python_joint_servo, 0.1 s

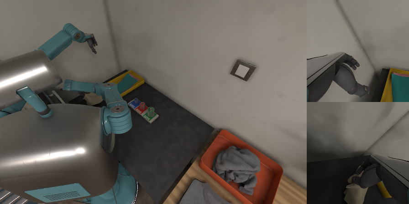R joints 76 -9 -85 63 31 -86 93, 557 86 86, 1 6 -100, 95 -32 -1, 0, tips 16 39 123, 16 55 124, 7 45 63. L joints 112 -11 -82 33 67 -65 54, 689 -69 392, 16 -23 -96, -99 -5 -15, 67, tips 15 -6 124, 22 -88 125, 4 -88 125. Torso joints 306. Base. Camera -279 -326 903, 64 -10 -76, -15 -99 1
right.servo_j([1.331, -0.165, -1.482, 1.099, 0.543, -1.499, 1.630])
right.gripper.move(0.000)
right.move_thumb(0.016, 0.039, 0.123)
right.move_index(0.016, 0.055, 0.124)
right.move_middle(0.007, 0.045, 0.063)
left.servo_j([1.962, -0.190, -1.424, 0.572, 1.170, -1.140, 0.950])
left.gripper.move(0.067)
left.move_thumb(0.015, -0.006, 0.124)
left.move_index(0.022, -0.088, 0.125)
left.move_middle(0.004, -0.088, 0.125)
torso.move(0.306)
base.move(0.000, 0.000, 0.000)

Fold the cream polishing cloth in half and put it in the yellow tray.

right.servo_j([1.323, -0.190, -1.485, 1.091, 0.539, -1.506, 1.632])
right.move_thumb(0.016, 0.046, 0.121)
right.move_index(0.017, 0.049, 0.122)
left.servo_j([1.961, -0.191, -1.424, 0.571, 1.170, -1.140, 0.949])
left.move_index(0.022, -0.087, 0.125)
left.move_middle(0.004, -0.087, 0.125)
